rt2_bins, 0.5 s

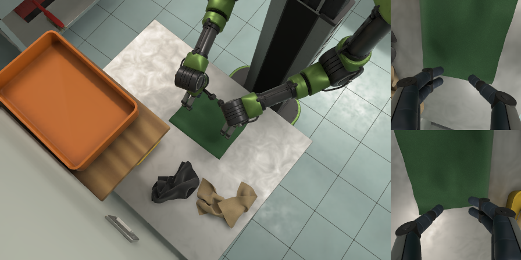R 365 -125 887, 21 0 -98, 98 5 21, 46, tips 0 -32 146, 12 31 147, -12 31 147. L 356 58 887, 21 0 -98, -98 -6 -21, 46, tips 0 32 146, 12 -31 147, -12 -31 147. Base. Camera 729 210 2141, -21 -19 -96, -66 75 0

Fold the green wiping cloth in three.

0 129 129 116 129 139 125 181 128 132 127 128 125 127 128 125 127 129 126 116 128 139 126 181 128 124 127 128 131 127 128 131 127 128 128 128
